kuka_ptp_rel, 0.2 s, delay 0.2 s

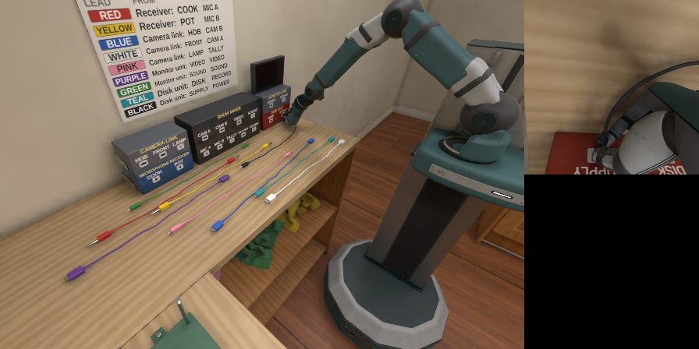R joints 94 50 93 -2 -147, -15 -688 38, -38 -87 -30, 44 11 -89, 0, tips 17 37 123, 16 57 125, 7 45 63. Torso joints 650. Base. Camera 880 -37 540, -59 -53 -62, -67 75 0

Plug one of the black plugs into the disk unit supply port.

PTP_REL {A1 -0.14, A2 -0.17, A3 -0.04, A4 0.19, A5 0.10}
